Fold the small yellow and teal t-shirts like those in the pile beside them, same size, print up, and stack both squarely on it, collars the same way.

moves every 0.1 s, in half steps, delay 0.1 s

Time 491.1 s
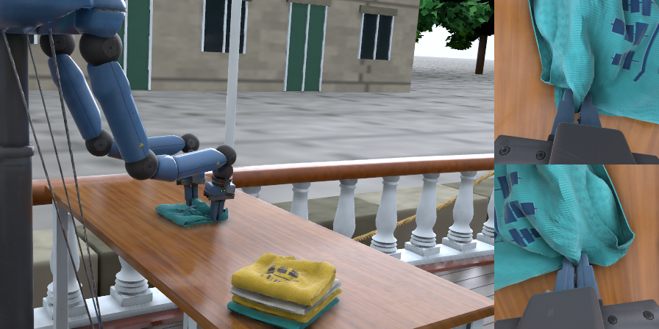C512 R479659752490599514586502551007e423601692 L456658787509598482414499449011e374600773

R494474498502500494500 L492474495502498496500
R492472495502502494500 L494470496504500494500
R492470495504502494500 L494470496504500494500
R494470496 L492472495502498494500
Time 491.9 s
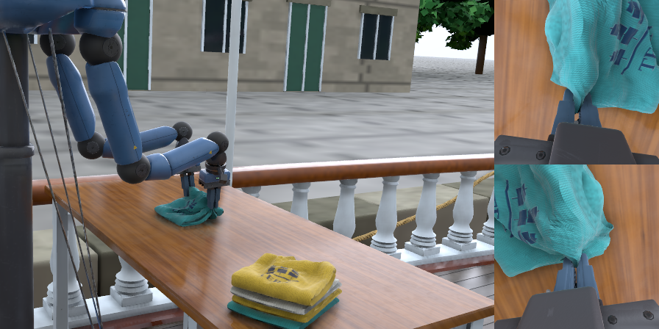C512 R476647751498598518587493550007e418603688 L453647785517598486415507447011e368603770

hold
hold
R502500500
L500500500
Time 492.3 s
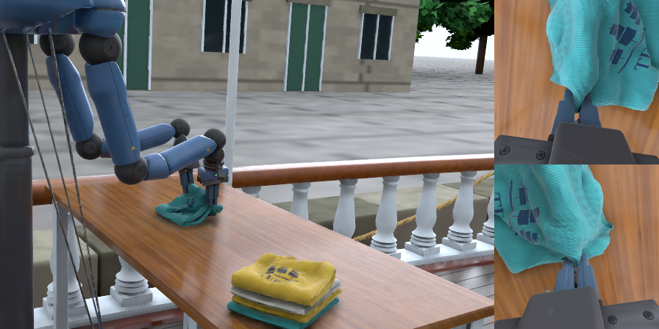C512 R475645751499598519586491550007e417603688 L453644785518597487415509448011e367603770

hold
L498498498
L496498498
hold
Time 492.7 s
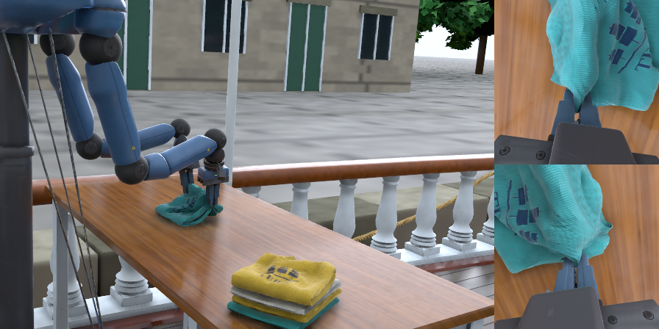C512 R475645751499598519586491550007e417603688 L453644785518597487415509448011e367603770

hold
hold
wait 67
R490484495502500498500 L492486495502500496500
R483470491504502494500 L485472491502498494500
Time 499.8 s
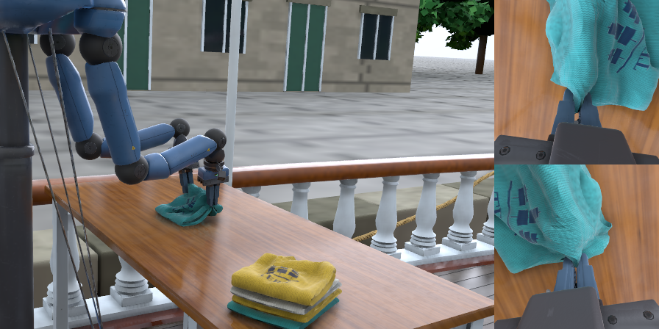C512 R475645751499598519586491550007e417603688 L453644785518597487415509448011e367603770

R479466488505502492500 L481466488502498494500
R479466488504500494500 L481466488504498494500
R481466488504500494500 L481468488504498494500
R483468489504502494500 L483468489502500494500
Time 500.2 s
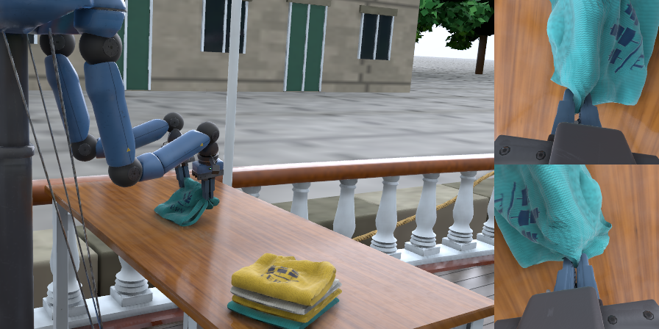C512 R471638748504597522586486548007e413605684 L449638782523597490417514447011e362605768

R479468488504502494500 L481470488502500494500
R475470486502500496500 L477470486502498494500
R473470484502500496500 L473470484502498494500
R473470484502502494500 L473468484502500494500
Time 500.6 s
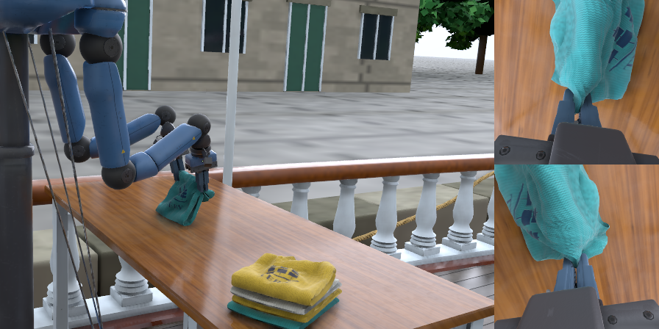C512 R467631746508597525586481547007e409606681 L444631780527596493418519446011e357606766

R473470484502502494500 L473470484502500494500
R477472486502500496500 L477472486502498496500
R487482493502500498500 L485484491502498498500
hold
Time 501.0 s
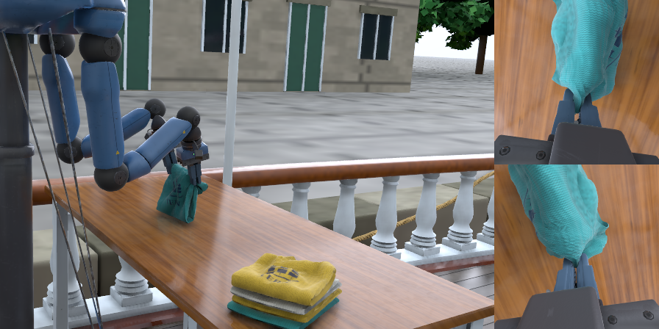C512 R461624742512596527585476546007e404607677 L438624776531595495419523446011e352607765

R500500500
hold
hold
L500498500
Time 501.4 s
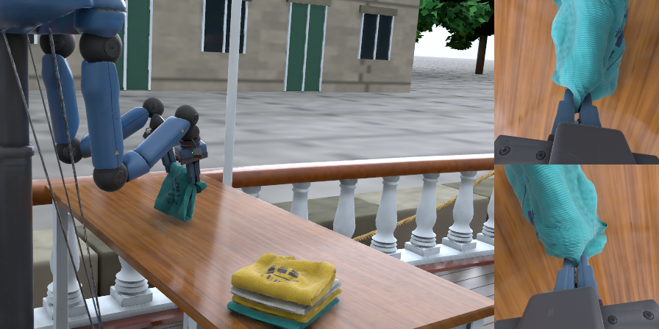C512 R461624742512595527586476546007e404607677 L438624776531595495419524446011e351607764

hold
L500498500
hold
hold
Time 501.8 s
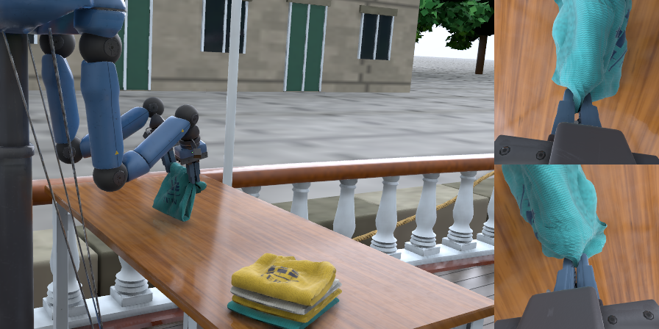C512 R460624742512596527586476546007e404607677 L438624776531595495419524446011e351607765

R500498500 L500498500
R500490500e500492500 L500490500e502490500
R500478500e500478500 L500476500e500478500
R500464500e500466500 L500464500e500464500
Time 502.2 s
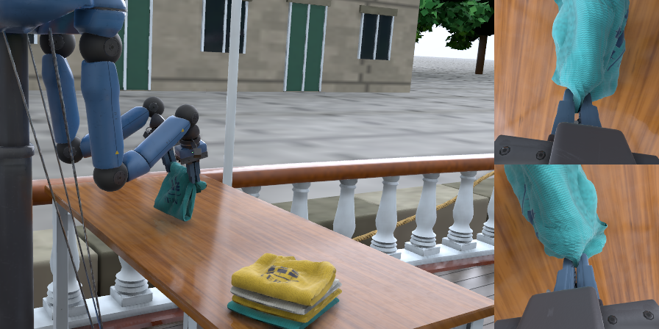C512 R461623742512596527586476546007e404606677 L438623776531595495419524446011e352606765

R500454498e502460502 L500454500e502460500
R500450498e502458502 L500450500e504458500
R498452500e502458502 L500452500e504458500
R498458500e500458500 L500458500e500458500
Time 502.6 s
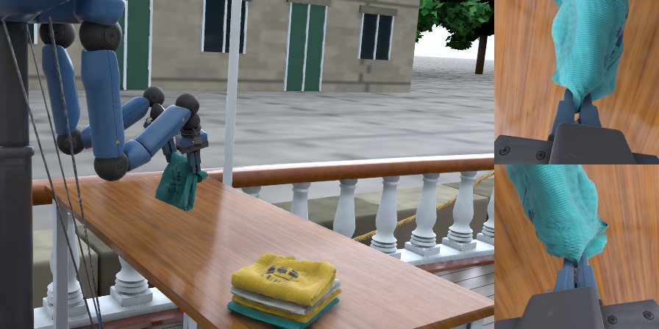C512 R461613742512595527586476546007e405598677 L438613776531595495419524446011e352598765

R500458500e500458500 L500458500e500460500
R500460500e500460500 L500458500e500460500
R500462500e500460500 L500460500e498460500
R500462500e498460500 L500462500e498460500
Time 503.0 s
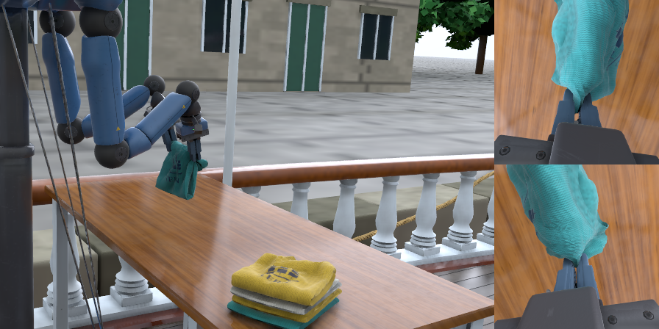C512 R461604742512595527586476546007e405589677 L438604776531595495419524446011e353588765

R500460500e500460500 L498462500e498460500
R500460500e500460500 L498460500e498460500
R500466500e496460498 L500466500e496460500
R500478500e494466494 L500478500e494466500
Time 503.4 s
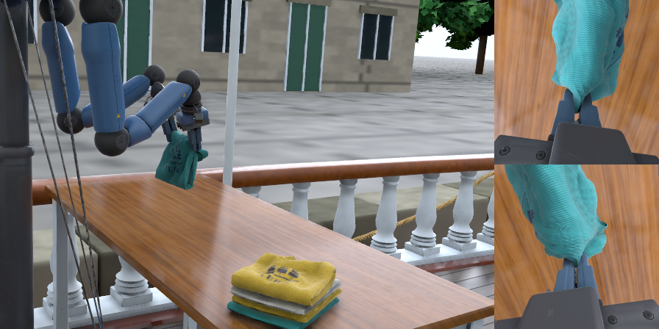C512 R461595742512596527586476546007e405580677 L438595776531595495419524446011e352580765

hold
hold
hold
R500496500
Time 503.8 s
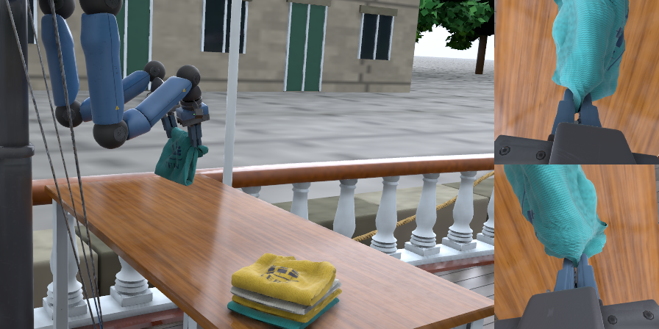C512 R461593742512596527586476546007e404575677 L438593776531595495419524446011e351575765

hold
hold
hold
B500498500
B499494500
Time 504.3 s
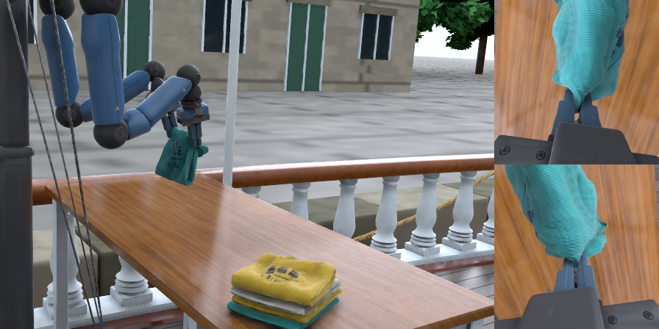C512 R461592742512596527586476546007e404575677 L438592776531595495419524446011e351575765

B498490500
B497486500
B497483500
B496479500
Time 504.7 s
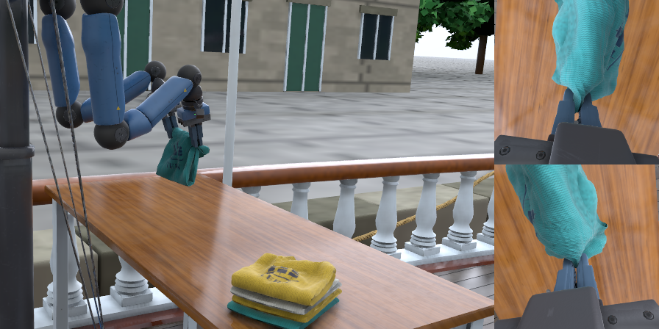C512 R462592739512596527586476546007e405575673 L439592773531595495419524446011e353575761

B496476500
B495472500
B494469500
B494466500
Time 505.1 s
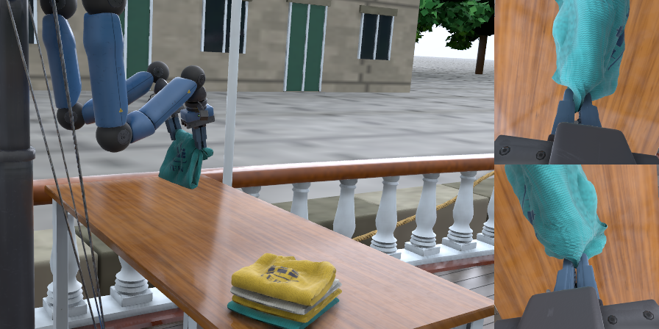C512 R466592728512596527586476546007e409575663 L443592763531595495419524446011e357575751

B493463500
B493461500
B492458500
B492455500
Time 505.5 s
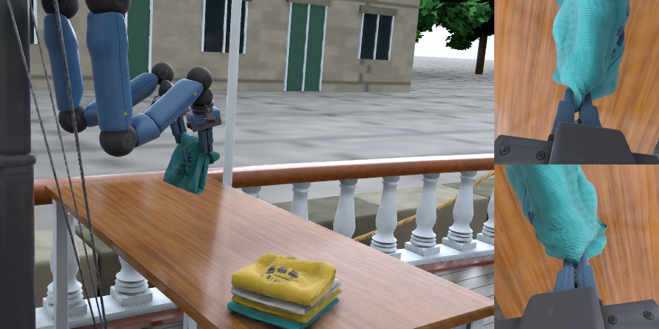C512 R472592713512596527586476546007e415575648 L449592747531595495419524446011e363575735

B491453500
B491452500
B491450499
L500498498 B491448499
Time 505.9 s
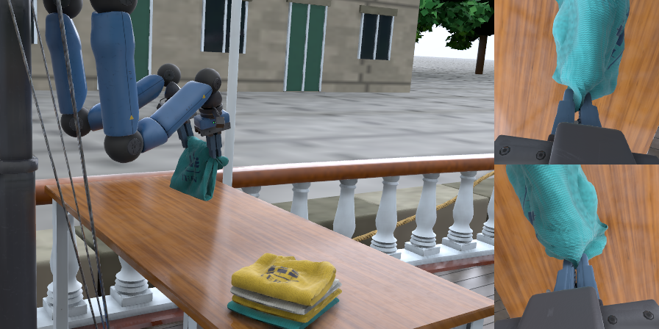C512 R479592693512596527586476546007e423575628 L457592727531595495419524446011e370575716

B490447500
B490446500
B490445500
B490444500
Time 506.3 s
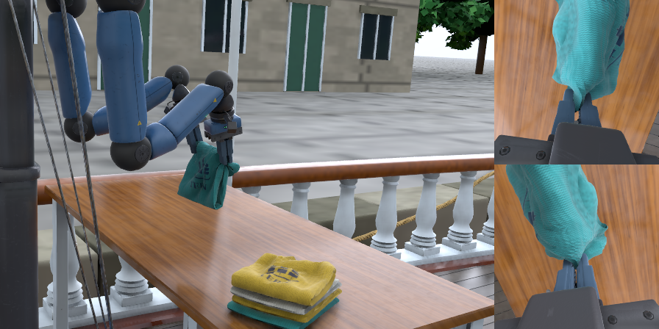C512 R488592671512596527586476546007e431575606 L466592705531595495419524446011e379575694

B490444500
B490444500
B490445500
B489445500
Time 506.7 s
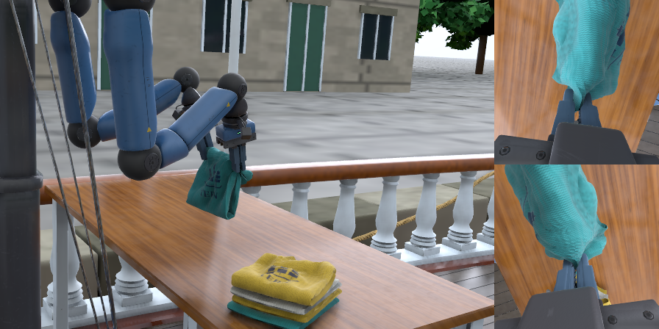C512 R497592647512595527586476546007e440575582 L475592681531595495419524446011e388575670

B490446500
B490447500
B491449500
B491450499
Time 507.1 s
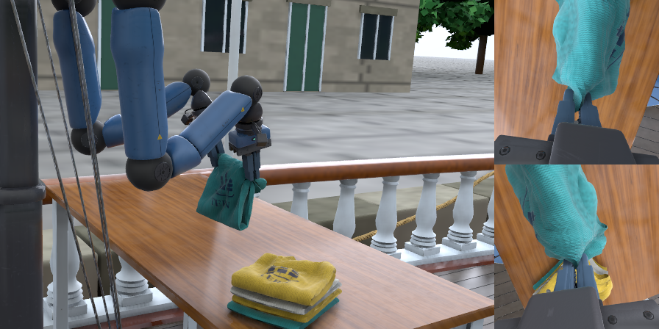C512 R506592624512595527586476546007e449575559 L483592658531595495419524446011e397575647

B491452499
B491454500
B492456500
B493458500
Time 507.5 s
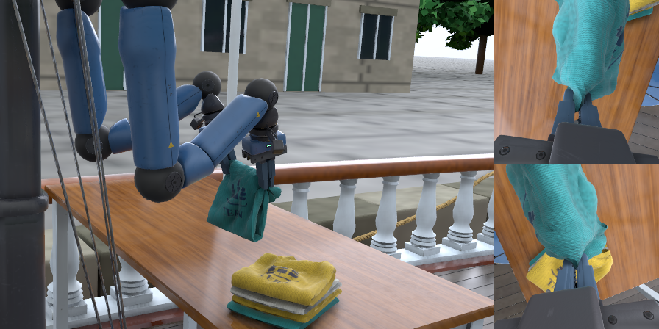C512 R514592603512595527586476546007e457575539 L491592638531595495419524446011e404575627

B493461500
B493464500
B494467500
B495470500
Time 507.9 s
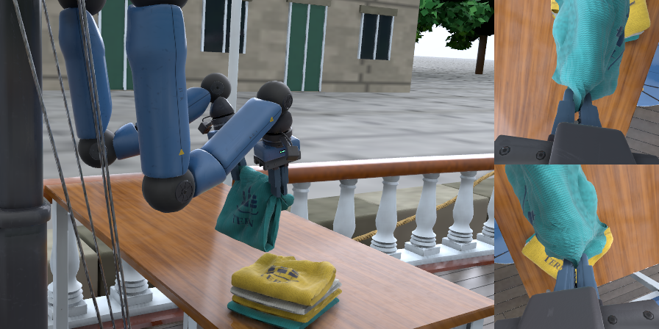C512 R520592587512595527586476546007e463575522 L498592621531595495419524446011e411575610

B495473500
B495477500
B496480500
B497484500
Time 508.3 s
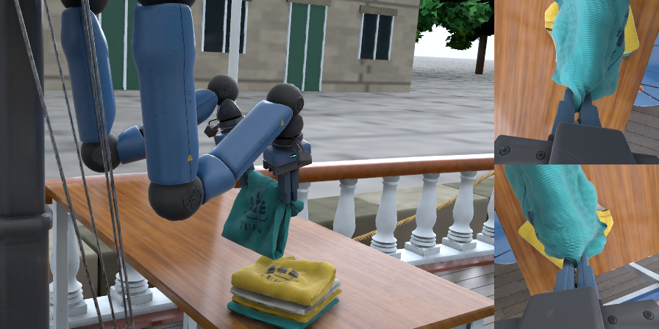C512 R524592575512595527586476546007e467575510 L502592609531595495419524446011e415575598

B498488500
B499492500
B499495500
hold
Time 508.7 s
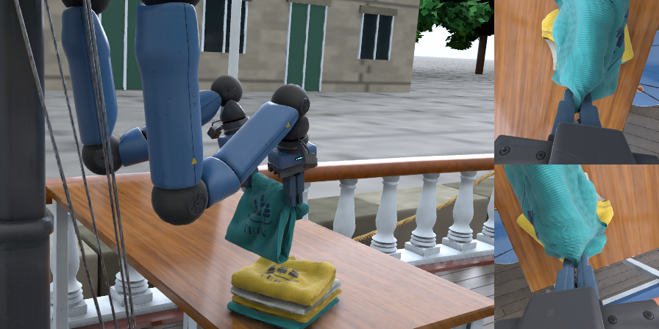C512 R526592569512595527586476546007e470575505 L504592604531595495419524446011e417575593

hold
hold
hold
hold
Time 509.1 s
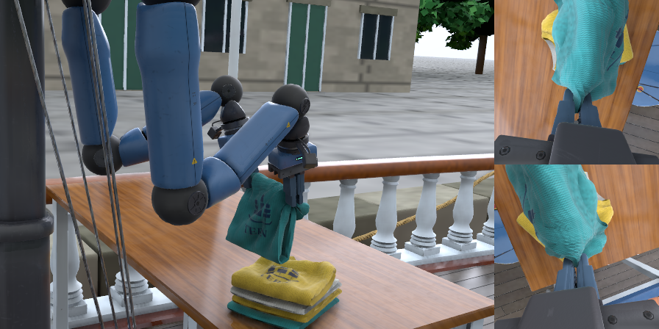C512 R526592570512596527586476546007e470575505 L504592604531595495419524446011e417575593

hold
R504500498500496500500 L498500496500498500500
R506500496500494500500 L497502492500494500500
R510502495500490500500 L497502486500490500500
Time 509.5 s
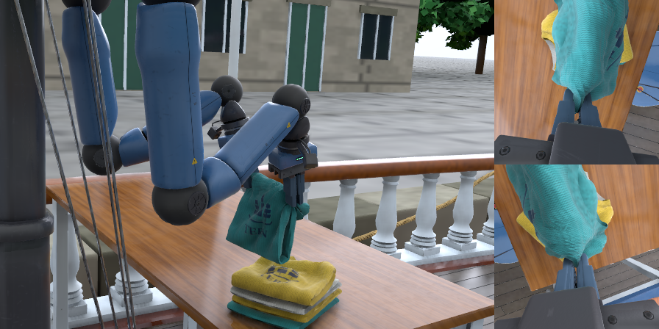C512 R527592569512596527585476547007e470575505 L504592603531595495419524446011e417575592

R513504493500486500500 L495502482500486498500
R515504493500482500500 L496504476500482498500
R517504491500480498500 L496504474500480500500
R519504491502478498500 L496504472500478500500
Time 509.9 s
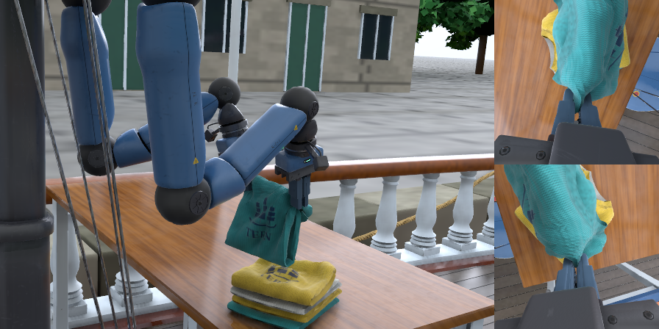C512 R530593568509596528580476555007e471575505 L503593599532595499426524438011e415576591

R521504492502478500500 L496506470500476498500
R521504494500478500500 L497506468500476498500
R519506493500478498500 L497506468500476500500
R517506493500478498500 L498504470500478500500
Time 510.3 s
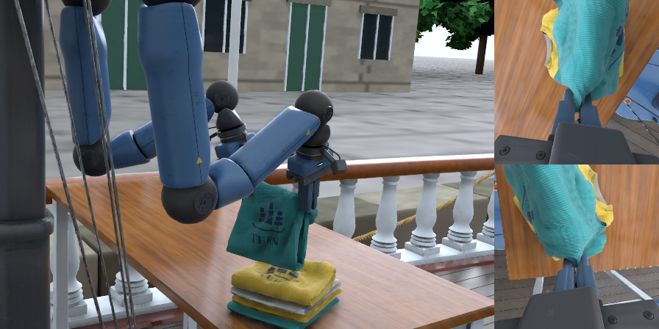C512 R534594566505595530569475568007e474575506 L503594593532595505438525426011e413576590

R514504495500480500500 L500504472500480500500
R510504495500484500500 L500504476500484500500
R508502497500488500500 L500502480500486500500
R506502498500490500500 L499502486500488500500
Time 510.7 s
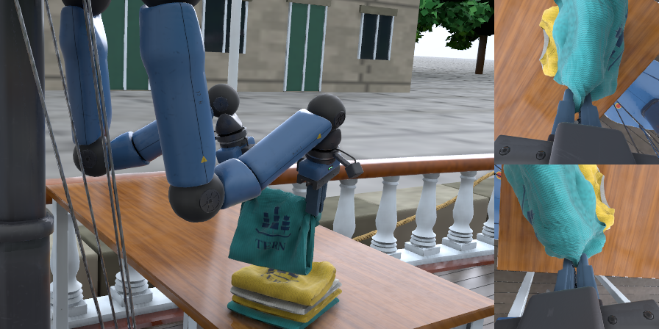C512 R537596565501595531558475577007e477574507 L502596586531595510450525417011e413576590

R504500498500492500500 L499502490500492500500
R502500498
hold
hold
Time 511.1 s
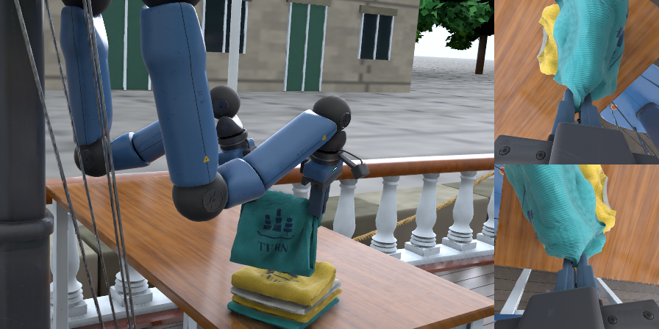C512 R538596565499595531554475580007e478574508 L502596584530595512455525414011e414576589

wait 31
R496504494 L496504494
R491508487500502500500 L493508487500502500500
R489510483 L491510485498504500500
R491510485498502500500 L491510487
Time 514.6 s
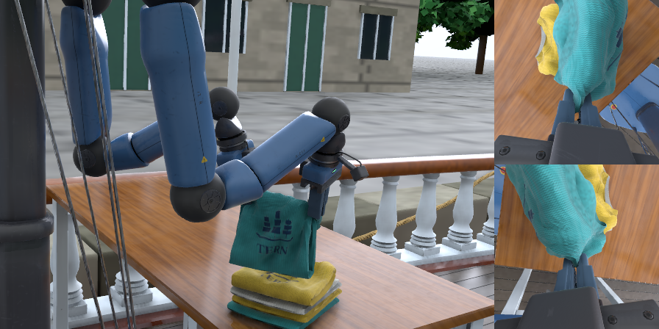C512 R538597563499595530554475580007e477575507 L502597583530595511454525415011e413576589

R493516489496502502500 L494516494496500500500
R498522498496500502500 L498522498496500502500
R500524500496500502500 L500524500496502504500
R502524502496500504500 L502524502
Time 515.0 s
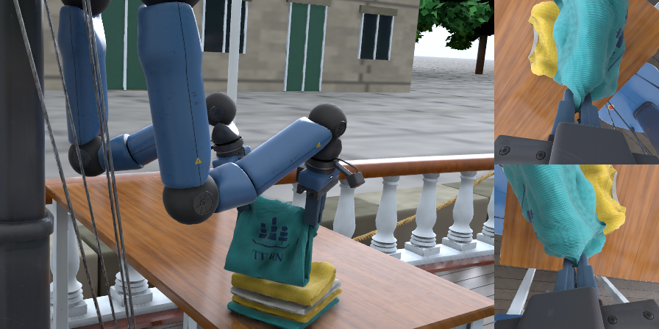C512 R536601561498596529555477580007e474575505 L500601581530595509452523415011e411576590

R504520506 L506520506498500502500
R507514511 L505516510
R507512513 L507512513498500500500
R507514515498498500500 L507514515
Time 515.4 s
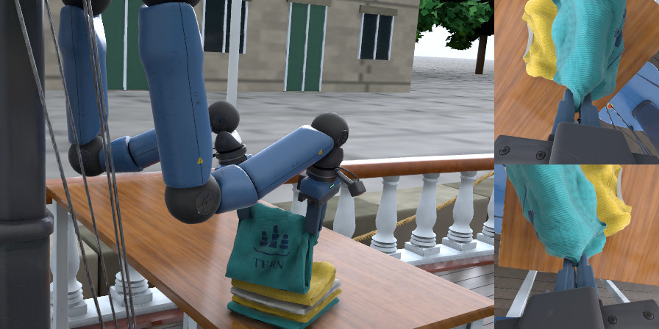C512 R537605562497596527556480581007e475575506 L501605582528596507451520415011e410576590

R507514515 L509514515
R509514513 L509514515498500500500
R511516515 L509516515
R511518517 L509518515
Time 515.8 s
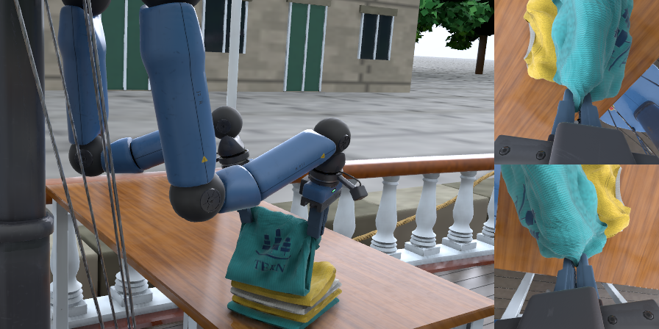C512 R539609566496597526555480581007e477574508 L503609586528596505451519415011e411576590

R509518517 L511518517
R509518517 L511518517
R511518517 L511518517
R511518517 L509518517
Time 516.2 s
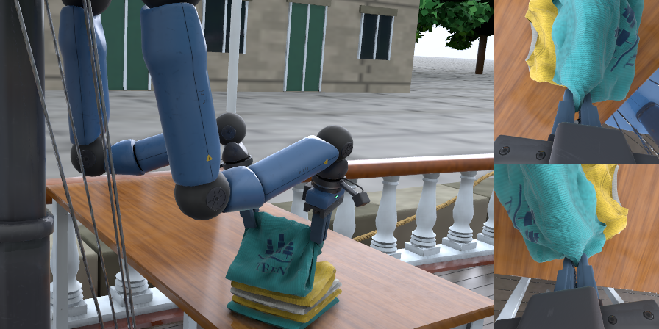C512 R541613569496597526555480581007e479574510 L506613589528596505451519415011e412576590

R509518515 L509520517
R509520513 L509520515
R509518515 L509518513
R507518515 L509518513
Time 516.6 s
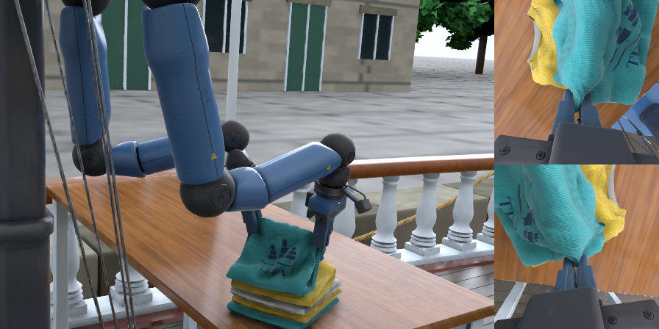C512 R543617573496597526555480581007e481573511 L508618593528596505451519415011e413576590

R507520513 L509518515
R509520513 L507520515
R509520515500500502500 L507522513
R507522513498500502500 L507524513500500502500
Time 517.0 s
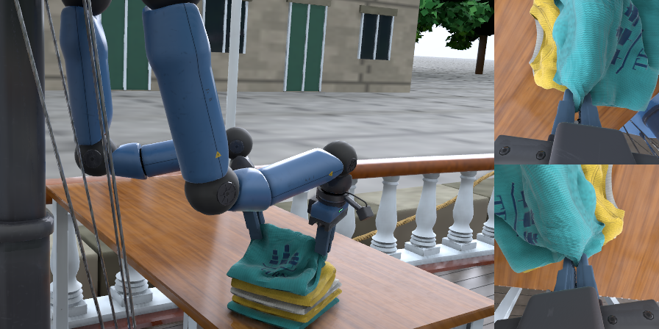C512 R545622576496597526555480581007e483572513 L510622596528596505451519415011e414576591

R507526511 L507524513498500502500
R507524511498500500500 L505522510
R504512506 L504514504
hold
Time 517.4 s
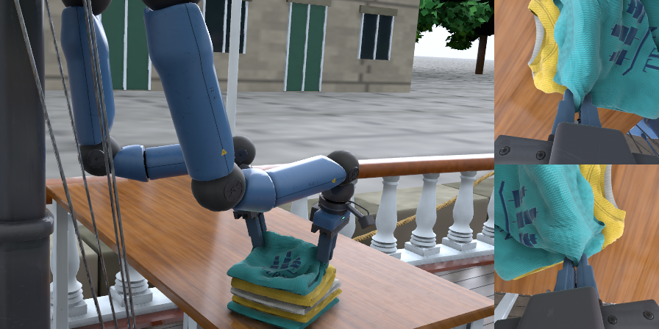C512 R547627579495597524555482582007e486571516 L511627599527596504450518415011e416576591

hold
L498498500
hold
R500500500
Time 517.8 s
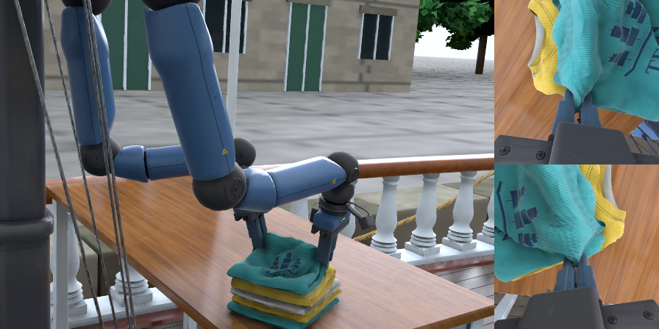C512 R547628579496597524555482582007e486571516 L511628599527596504450518415011e416575591

hold
hold
L500500500
hold
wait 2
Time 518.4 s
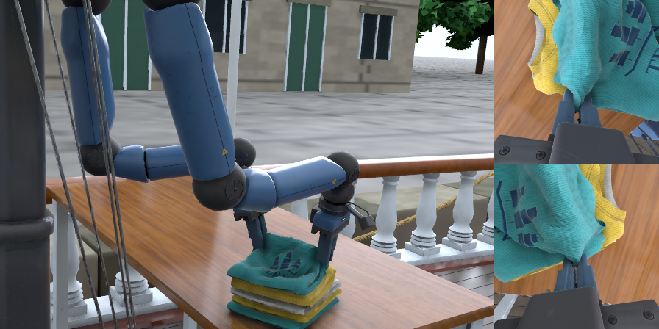C512 R547628579496597524555482582007e486571516 L511628599527596504450518415011e416576591

R502498504506500496500 L504498506506496498500
R504498506511500493500 L507496513510494495500
R504496506513502491500 L507496515515494493500
R505494508513502491500 L507496515515494493500
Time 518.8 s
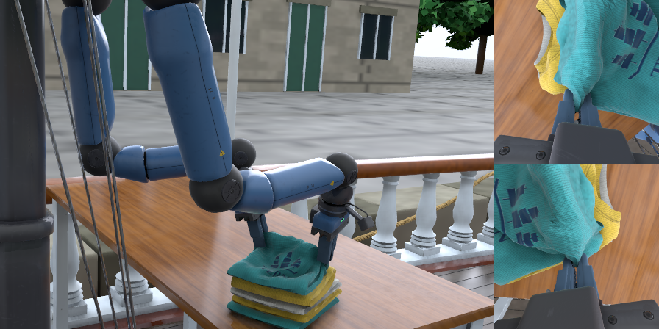C512 R548628580499596529555476580007e485572515 L512628601529595510453523415011e416576591

R506496506513500491500 L509494513515494493500
R504496506513500491500 L509496513515496493500
R502506504 L504506506506498496500
R498518500498500500500 L498516500500500502500
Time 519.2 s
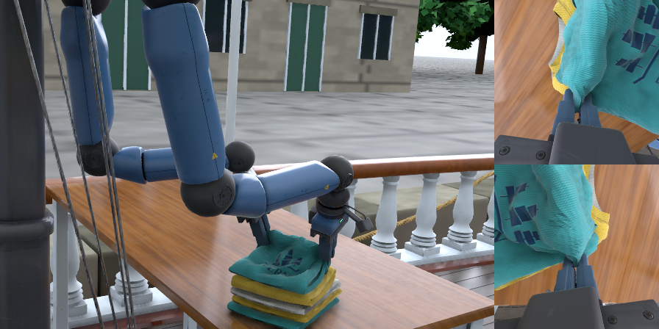C512 R548627581505593538553466577007e481573512 L514627603533592521457534416011e415576591

R498522498494498502500 L498522498496500506500
R498522498492498501500 L498522496494500506500
R498518496488498503500 L498518496489502507500
R496514494483498507500 L496516496487504511500
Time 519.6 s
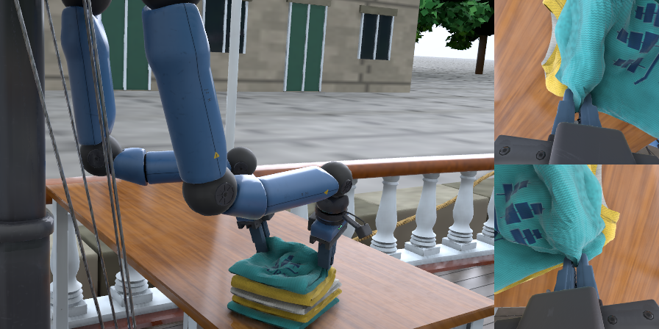C512 R548632581504594533553470579007e482573513 L514632603529594517455529415011e416575591

R496514496481498509500 L496514496485502513500
R496514496481498509500 L496514494483502513500
R498512496481496509500 L496512496483504511500
R498510498481496511500 L498510498483504511500
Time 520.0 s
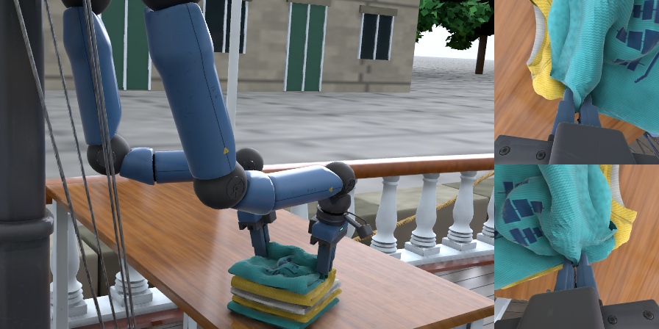C512 R547635580497598520553485584007e487571517 L513635602521598505451515414010e421575592

R498508498481498511500 L498510498481502511500
R498508498483498511500 L498510498483502511500
L498506500489502507500
L498502500
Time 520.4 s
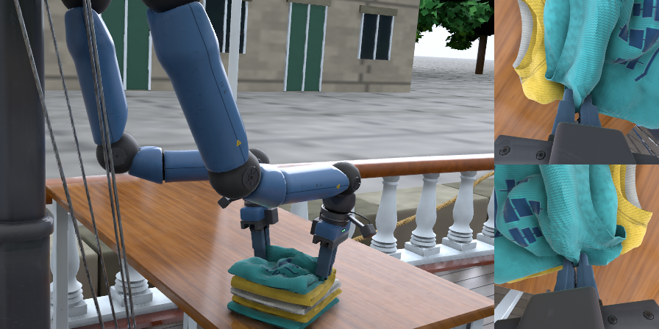C512 R547637579489599507552500586007e493567523 L513637601514599492449501414010e425574593

R498500498498500500500
hold
R500500500500500500500
hold
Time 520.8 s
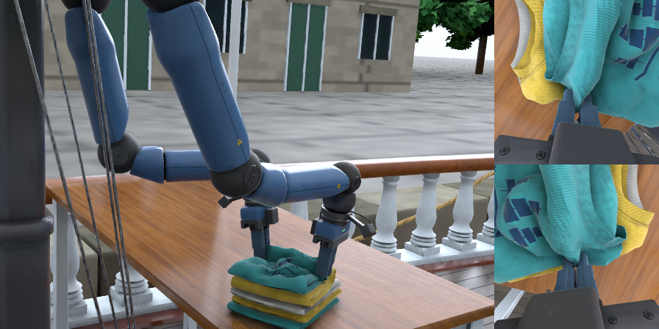C512 R547637579489599506552500586007e493567524 L513637601513599492448500414010e426574594

hold
hold
R500502500 L500502500
hold
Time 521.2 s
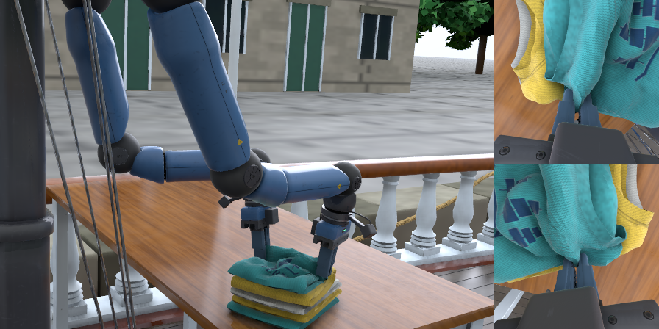C512 R547637579489599506552500586007e493567524 L513637601513599492448500414010e426574594

R500502500 L500502498
R500502500
R500502500 L500502500
R500502500
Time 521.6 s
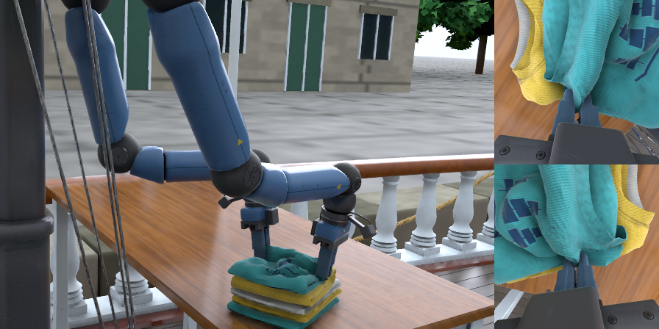C512 R547637579489599506552500586007e494567524 L513637601514599492448500414010e426574593

R498504500 L500504500
hold
hold
hold
R500502500
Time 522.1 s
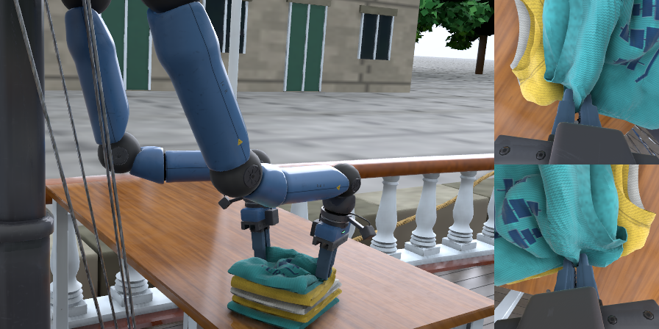C512 R547638579489599506552500586007e493567524 L513637601514599492448500414010e426574594

R500504500
hold
L498504500
hold
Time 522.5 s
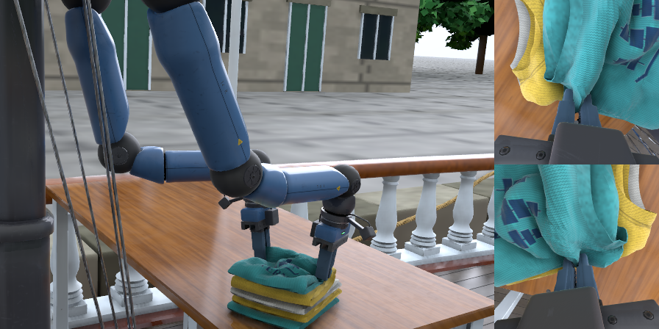C512 R547638579489599506552500586007e493567524 L513637601514599492448500414010e426574594

hold
L500502500
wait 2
R500502500
R500504500 L498504500
hold
